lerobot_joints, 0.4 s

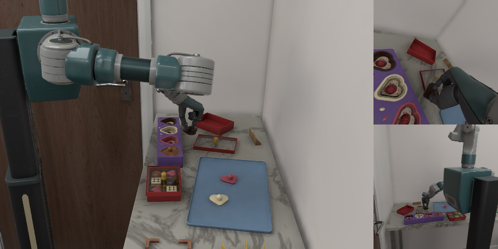R joints 86 20 -112 112 -143 67 -89, 480 77 91, 1 -2 -100, 95 31 0, 4, tips 15 33 124, 16 60 125, 7 44 66, -9 41 59, -21 41 53. Torso joints 810. Base. Camera 97 -1210 716, 25 87 -42, 96 -27 1
{"j1.pos": 86.0, "j2.pos": 20.1, "j3.pos": -111.7, "j4.pos": 111.6, "j5.pos": -142.6, "j6.pos": 67.2, "j7.pos": -88.5, "grip.pos": 4, "thumb_x.pos": 15.3, "thumb_y.pos": 32.6, "thumb_z.pos": 124.3, "index_x.pos": 15.8, "index_y.pos": 59.9, "index_z.pos": 125.4, "middle_x.pos": 6.7, "middle_y.pos": 43.6, "middle_z.pos": 66.0, "ring_x.pos": -9.5, "ring_y.pos": 41.3, "ring_z.pos": 58.6, "little_x.pos": -21.2, "little_y.pos": 41.1, "little_z.pos": 52.9, "t1.pos": 810.2, "forward.pos": 0.0, "left.pos": 0.0, "turn_left.pos": 0.0}

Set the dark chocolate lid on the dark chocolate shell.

{"j1.pos": 84.1, "j2.pos": 5.5, "j3.pos": -109.5, "j4.pos": 103.5, "j5.pos": -140.1, "j6.pos": 68.8, "j7.pos": -89.7, "grip.pos": 1, "thumb_x.pos": 16.0, "thumb_y.pos": 39.4, "thumb_z.pos": 122.4, "index_x.pos": 16.7, "index_y.pos": 54.2, "index_z.pos": 124.0, "middle_x.pos": 6.6, "middle_y.pos": 43.6, "middle_z.pos": 66.6, "ring_x.pos": -9.6, "ring_y.pos": 40.9, "ring_z.pos": 58.7, "little_x.pos": -20.6, "little_y.pos": 40.8, "little_z.pos": 53.4, "t1.pos": 810.2, "forward.pos": 0.0, "left.pos": -0.1, "turn_left.pos": 0.0}
